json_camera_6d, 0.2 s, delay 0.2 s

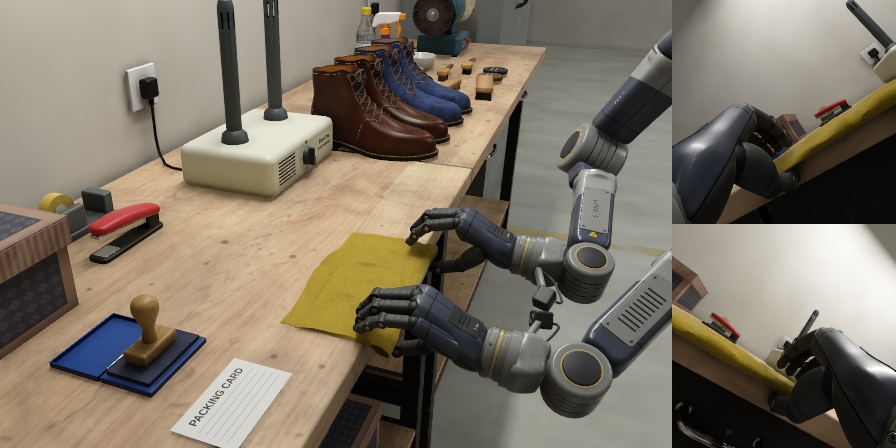R 133 43 976, -80 31 51, -47 -86 -21, 32, tips 15 24 124, 21 72 125, 4 70 125, -13 68 122, -28 72 109. L 51 133 794, -80 31 52, 47 86 20, 30, tips 15 -24 124, 21 -68 126, 4 -70 125, -12 -69 122, -27 -74 109. Camera 466, 0 -90 -43
{"right": {"position": [0.133, 0.043, 0.976], "rotation": [-0.376, 0.402, -0.835, -0.465, -0.861, -0.205], "gripper": 0.032, "thumb": [0.015, 0.024, 0.124], "index": [0.021, 0.072, 0.125], "middle": [0.004, 0.070, 0.125], "ring": [-0.013, 0.068, 0.122], "little": [-0.028, 0.072, 0.109]}, "left": {"position": [0.051, 0.133, 0.794], "rotation": [0.383, -0.400, 0.833, 0.465, 0.862, 0.201], "gripper": 0.030, "thumb": [0.015, -0.024, 0.124], "index": [0.021, -0.068, 0.126], "middle": [0.004, -0.070, 0.125], "ring": [-0.012, -0.069, 0.122], "little": [-0.027, -0.074, 0.109]}}

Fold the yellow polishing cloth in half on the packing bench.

{"right": {"position": [0.133, 0.043, 0.976], "rotation": [-0.376, 0.402, -0.835, -0.465, -0.861, -0.205], "gripper": 0.020, "thumb": [0.015, 0.029, 0.124], "index": [0.021, 0.065, 0.125], "middle": [0.004, 0.062, 0.125], "ring": [-0.013, 0.059, 0.122], "little": [-0.027, 0.063, 0.109]}, "left": {"position": [0.052, 0.133, 0.794], "rotation": [0.383, -0.400, 0.833, 0.465, 0.862, 0.201], "gripper": 0.016, "thumb": [0.015, -0.030, 0.124], "index": [0.021, -0.058, 0.126], "middle": [0.004, -0.062, 0.125], "ring": [-0.012, -0.059, 0.122], "little": [-0.028, -0.066, 0.109]}}
